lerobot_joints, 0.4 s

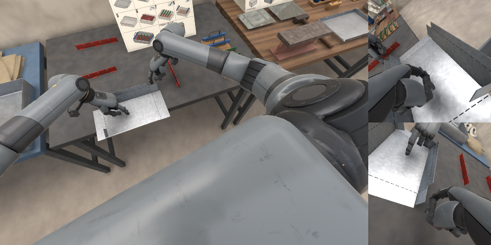R joints 35 40 -39 81 65 -68 -33, 600 -205 847, -10 -20 -97, 45 86 -23, 0, tips 35 77 94, 29 110 120, 6 40 65, -13 38 60. L joints 51 37 -66 79 87 -62 -57, 552 82 822, 2 19 -98, 16 97 19, 0, tips 35 -77 94, 30 -112 120, 6 -41 64, -13 -37 59. Torso joints 726. Base. Camera 96 -29 1459, 37 -21 -91, -50 -87 0
{"right_j1.pos": 35.3, "right_j2.pos": 39.6, "right_j3.pos": -39.1, "right_j4.pos": 80.6, "right_j5.pos": 65.0, "right_j6.pos": -68.1, "right_j7.pos": -33.1, "right_grip.pos": 0, "right_thumb_x.pos": 35.3, "right_thumb_y.pos": 76.7, "right_thumb_z.pos": 94.3, "right_index_x.pos": 29.5, "right_index_y.pos": 109.6, "right_index_z.pos": 120.4, "right_middle_x.pos": 5.6, "right_middle_y.pos": 40.1, "right_middle_z.pos": 64.5, "right_ring_x.pos": -13.0, "right_ring_y.pos": 37.7, "right_ring_z.pos": 59.6, "left_j1.pos": 51.3, "left_j2.pos": 37.1, "left_j3.pos": -65.7, "left_j4.pos": 79.4, "left_j5.pos": 86.7, "left_j6.pos": -62.2, "left_j7.pos": -56.6, "left_grip.pos": 0, "left_thumb_x.pos": 35.3, "left_thumb_y.pos": -77.0, "left_thumb_z.pos": 94.4, "left_index_x.pos": 29.7, "left_index_y.pos": -111.7, "left_index_z.pos": 120.2, "left_middle_x.pos": 5.6, "left_middle_y.pos": -40.7, "left_middle_z.pos": 64.4, "left_ring_x.pos": -13.0, "left_ring_y.pos": -37.4, "left_ring_z.pos": 59.4, "t1.pos": 726.1, "forward.pos": 0.0, "left.pos": 0.0, "turn_left.pos": 0.0}

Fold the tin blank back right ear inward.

{"right_j1.pos": 31.9, "right_j2.pos": 41.8, "right_j3.pos": -38.4, "right_j4.pos": 85.8, "right_j5.pos": 64.5, "right_j6.pos": -68.2, "right_j7.pos": -31.5, "right_grip.pos": 0, "right_thumb_x.pos": 35.2, "right_thumb_y.pos": 76.8, "right_thumb_z.pos": 94.1, "right_index_x.pos": 29.2, "right_index_y.pos": 109.4, "right_index_z.pos": 120.7, "right_middle_x.pos": 5.6, "right_middle_y.pos": 40.0, "right_middle_z.pos": 65.1, "right_ring_x.pos": -12.9, "right_ring_y.pos": 37.3, "right_ring_z.pos": 60.2, "left_j1.pos": 52.0, "left_j2.pos": 35.1, "left_j3.pos": -69.1, "left_j4.pos": 77.5, "left_j5.pos": 82.3, "left_j6.pos": -61.8, "left_j7.pos": -53.4, "left_grip.pos": 0, "left_thumb_x.pos": 35.4, "left_thumb_y.pos": -77.0, "left_thumb_z.pos": 94.3, "left_index_x.pos": 28.7, "left_index_y.pos": -104.3, "left_index_z.pos": 123.1, "left_middle_x.pos": 5.6, "left_middle_y.pos": -40.7, "left_middle_z.pos": 64.3, "left_ring_x.pos": -12.9, "left_ring_y.pos": -37.9, "left_ring_z.pos": 58.8, "t1.pos": 724.8, "forward.pos": 0.0, "left.pos": 0.0, "turn_left.pos": 0.0}
